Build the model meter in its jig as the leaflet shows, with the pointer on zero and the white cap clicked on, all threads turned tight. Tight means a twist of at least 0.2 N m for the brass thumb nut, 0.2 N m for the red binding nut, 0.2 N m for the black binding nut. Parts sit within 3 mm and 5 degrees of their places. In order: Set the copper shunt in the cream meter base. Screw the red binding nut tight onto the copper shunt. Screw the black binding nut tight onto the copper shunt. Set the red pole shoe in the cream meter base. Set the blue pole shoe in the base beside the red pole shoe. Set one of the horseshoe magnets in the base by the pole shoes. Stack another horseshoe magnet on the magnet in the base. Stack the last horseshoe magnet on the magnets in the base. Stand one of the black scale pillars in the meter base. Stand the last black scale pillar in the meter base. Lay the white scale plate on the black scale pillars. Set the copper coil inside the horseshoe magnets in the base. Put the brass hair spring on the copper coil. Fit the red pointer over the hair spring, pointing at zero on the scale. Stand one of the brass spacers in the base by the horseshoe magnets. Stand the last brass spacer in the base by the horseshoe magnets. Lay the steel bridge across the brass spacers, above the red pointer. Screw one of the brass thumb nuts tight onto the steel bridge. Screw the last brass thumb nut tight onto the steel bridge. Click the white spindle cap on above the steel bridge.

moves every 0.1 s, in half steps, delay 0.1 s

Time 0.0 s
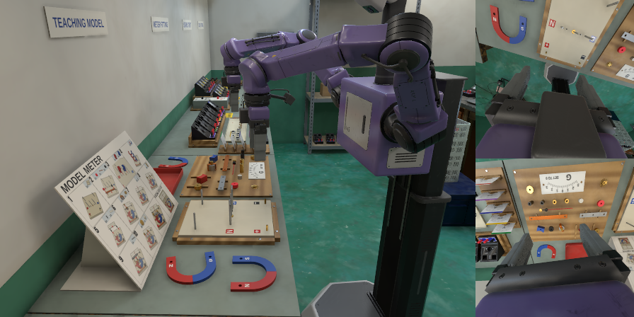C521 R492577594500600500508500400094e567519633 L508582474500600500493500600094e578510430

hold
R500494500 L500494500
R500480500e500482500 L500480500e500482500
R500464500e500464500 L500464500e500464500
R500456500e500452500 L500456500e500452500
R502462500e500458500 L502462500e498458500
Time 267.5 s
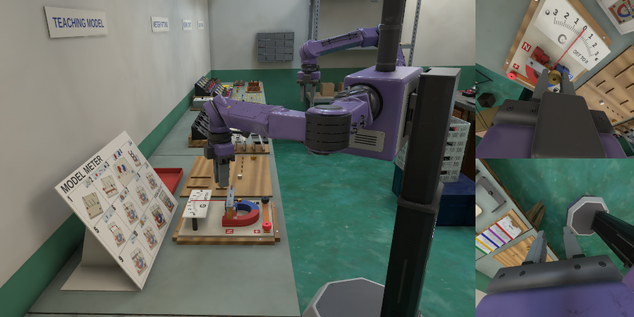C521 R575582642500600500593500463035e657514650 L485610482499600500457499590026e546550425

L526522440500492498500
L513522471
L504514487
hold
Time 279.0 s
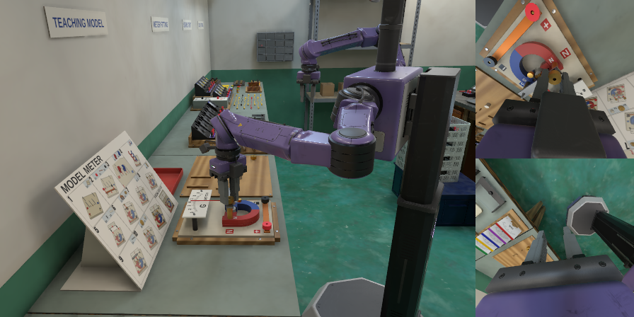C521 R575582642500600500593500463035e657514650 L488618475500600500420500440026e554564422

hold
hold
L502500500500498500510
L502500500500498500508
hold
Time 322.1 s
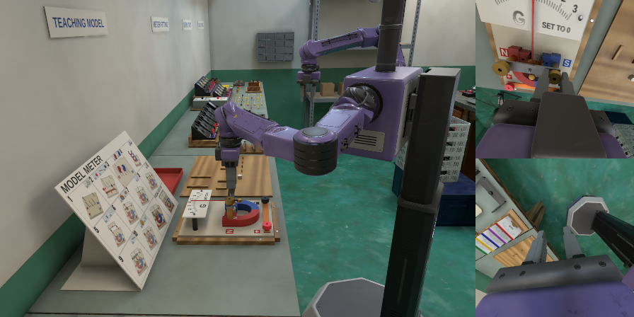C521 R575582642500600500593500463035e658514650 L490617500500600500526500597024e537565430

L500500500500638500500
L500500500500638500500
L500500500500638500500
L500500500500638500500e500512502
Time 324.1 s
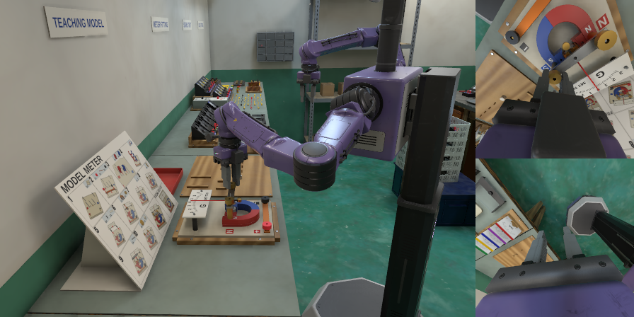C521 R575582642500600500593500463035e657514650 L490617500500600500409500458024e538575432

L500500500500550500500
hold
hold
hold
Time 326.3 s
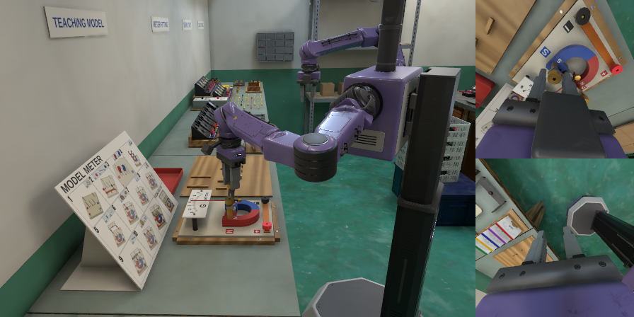C521 R575582642500600500593500463035e657514650 L490618500500600500568500427034e537568431

L500500500500362500500
L500500500500362500500
L500500500500362500500
L500500500500364500500
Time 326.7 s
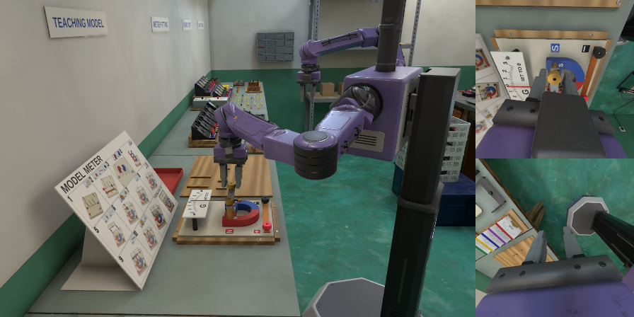C521 R575582642500600500593500463035e657514650 L490618500500600500600500498034e537567430

L500500500500362498500
L500498500500362498500
L500500500500362500500
L500500500500362500500
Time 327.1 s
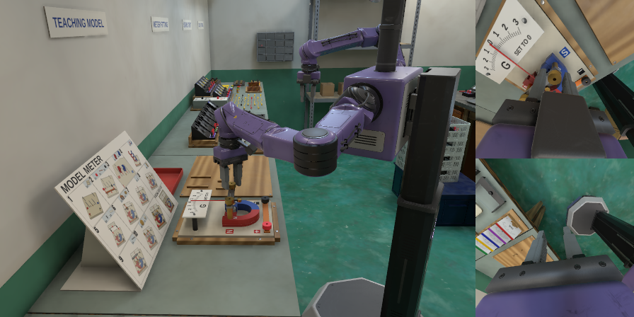C521 R575582642500600500593500463035e657514650 L490617500500600500571500571034e537565430

L502500500500362500500
L502500500500362500500
L500498500500362500500
L500500500500362500500
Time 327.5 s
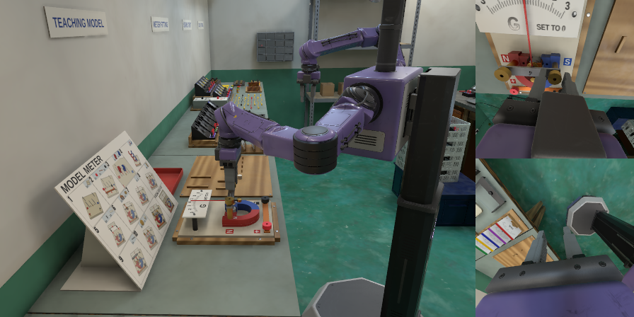C521 R575582642500600500593500463035e657514650 L490618500500600500498500600034e537564430

L500498500500370500500
L500500500500406500500
hold
hold
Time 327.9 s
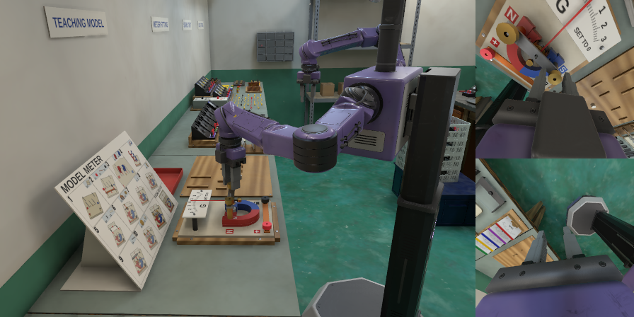C521 R575582642500600500593500463035e657514650 L490617500500600500436500576034e537563430

L500500500500498500466
L502500500500500500500
hold
hold
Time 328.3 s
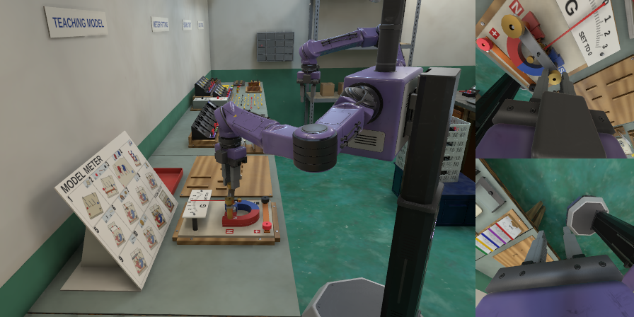C521 R575582642500600500593500463035e657514650 L490617500500600500433500574026e537563430

L500500500500508500500
L500500500500546500500
L500500500500588500500e502510500
L500500500500620500500
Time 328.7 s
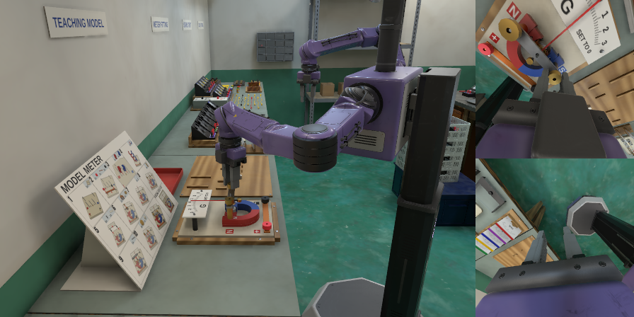C521 R575582642500600500593500463035e657514650 L490617500500600500450500587026e537563430

L502500500500634500500
L502500500500638500500
L502500500500638500500
L502500500500638500500
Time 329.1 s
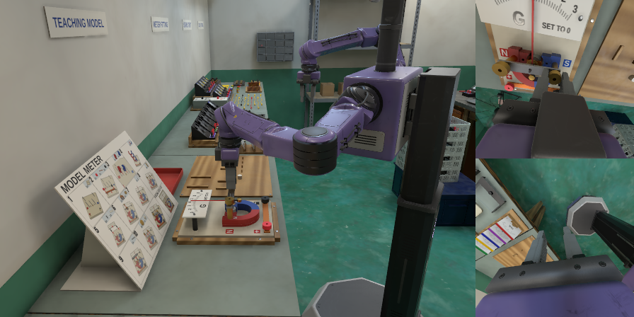C521 R575582642500600500593500463035e657514650 L490617500500600500526500597026e537565430

L502500500500638500500
L502500500500638500500
L502500500500638500500
L502500500500638500500
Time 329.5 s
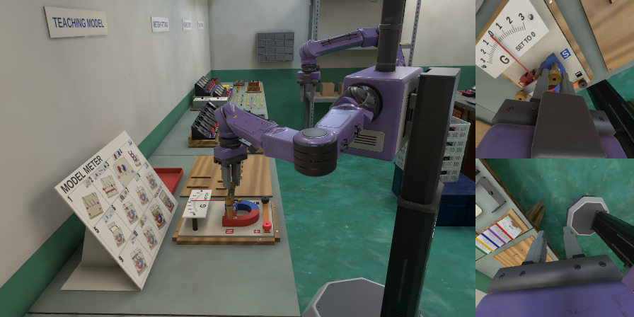C521 R575582642500600500593500463035e657514650 L490617500500600500588500548026e537566430

L500500500500638500500e500512502
L500500500500638500500
L500500500500638500500
L500500498500638500500
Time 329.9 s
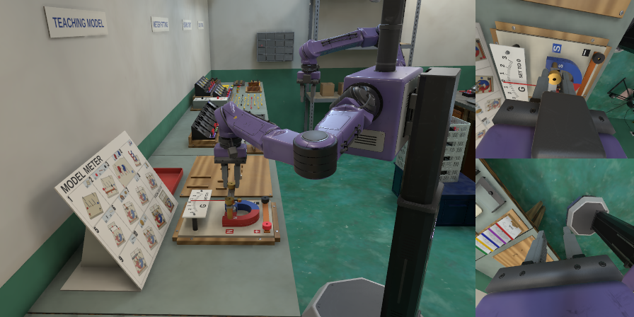C521 R575582642500600500593500463035e657514650 L490618500500600500596500470026e537567431

L500500498500638500500
L500500498500638500500
L500500498500638500500e502516502
L500500500500638500500
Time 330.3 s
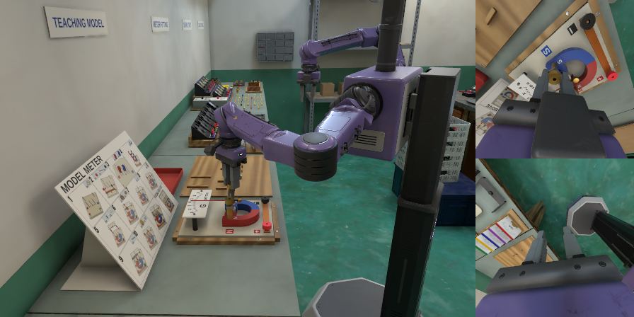C521 R575582642500600500593500463035e657514650 L490618500500600500545500411026e537569431

L500500500500638500500
L500500500500638500500
L500500500500638500500e501518504
L500500500500638500500
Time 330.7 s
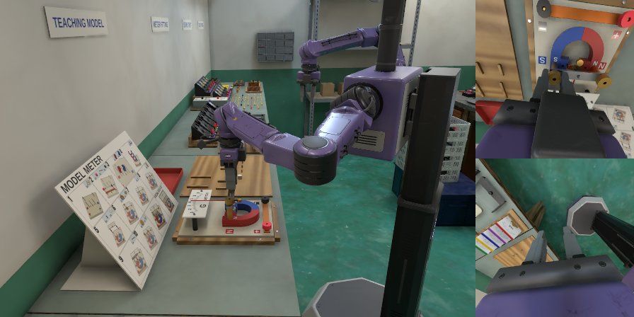C521 R575582642500600500593500463035e657514650 L490618500500600500467500406026e537571431

L500500500500638500500
L500500500500638500500e503526506
L500500500500632500500
L500500500500594500500
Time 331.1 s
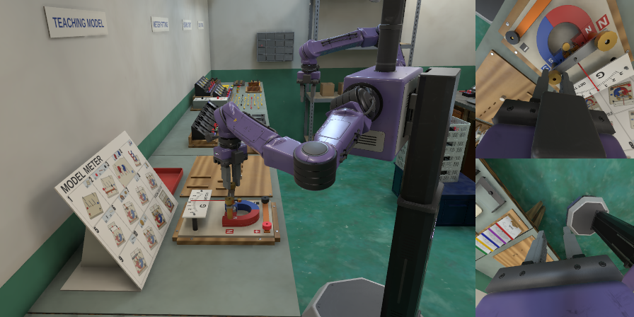C521 R575582642500600500593500463035e657514650 L490618500500600500409500458026e538575432

L500500500500550500500
hold
hold
hold
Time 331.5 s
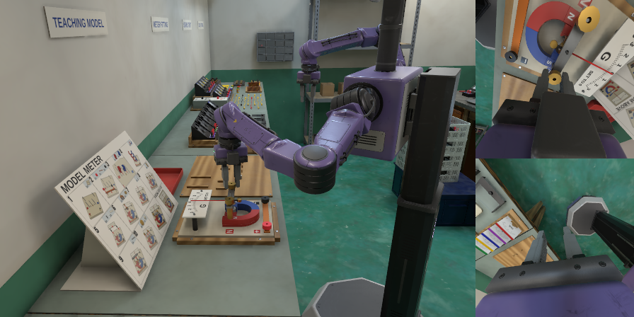C521 R575582642500600500593500463035e657514650 L490618500500600500402500479026e538577433

L500500500500500500510
L500500500500500500509
hold
hold
L500500500500494500500
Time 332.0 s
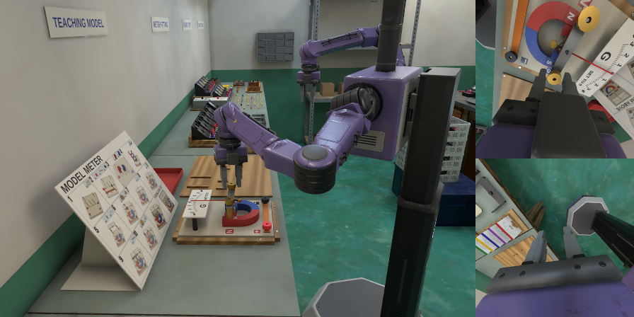C521 R575582642500600500593500463035e657514650 L490618500500600500402500479035e538576433

L500500500500456500500
L500500500500412500500
L500500500500378500500e499482494
L500500500500366500500
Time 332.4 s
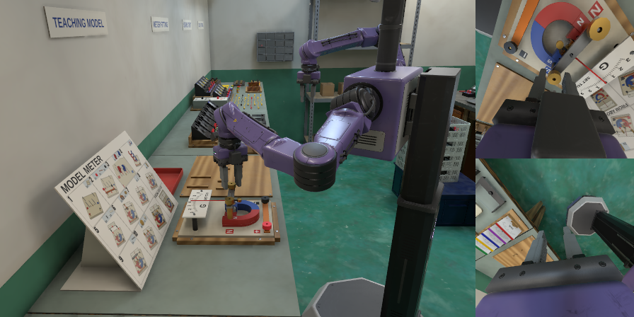C521 R575582642500600500593500463035e657514650 L490618500500600500418500443035e538574432

L500500500500364500500
L500498500500362500500
L502500500500362500500
L502500500500362500500
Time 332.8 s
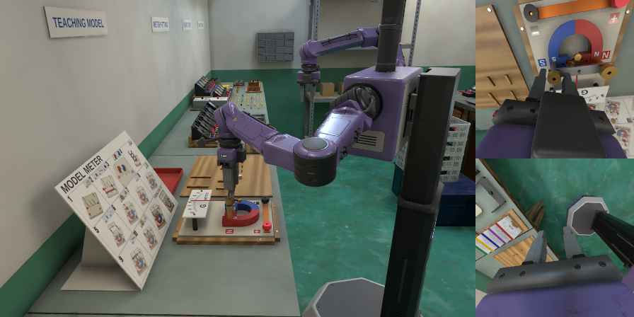C521 R575582642500600500593500463035e657514650 L490618500500600500484500401035e537571431

L500500502500362500500
L500500500500362500500e498492500
L500500500500362500500
L500500500500362500500
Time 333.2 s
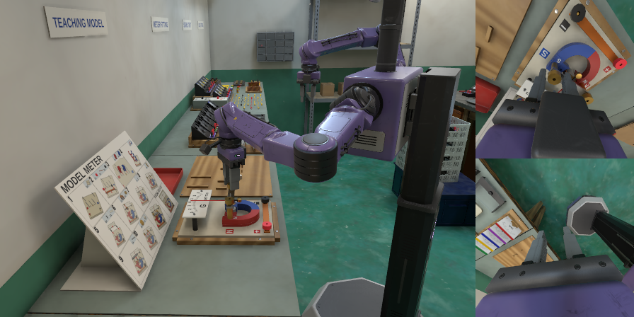C521 R575582642500600500593500463035e658514650 L490618500500600500560500420035e537569431

L500498500500362500500
L500500500500362500500
L500500500500362500500
L500500500500362498500
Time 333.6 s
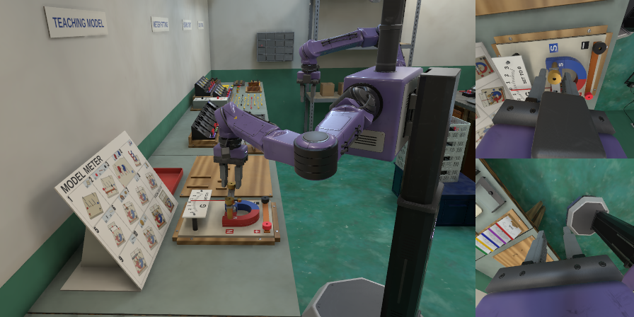C521 R575582642500600500593500463035e658514650 L490618500500600500599501488035e537567430

L500500500500362498500
L500500500500362500500
L500500500500362500500
L500498500500362500500
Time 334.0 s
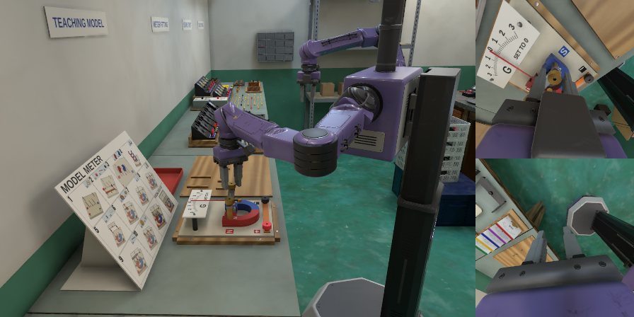C521 R575582642500600500593500463035e658514650 L490618500500600500577500563035e537565430

L500500500500362500500
L500500500500362500500
L500500500500362500500
L500498500500362500500
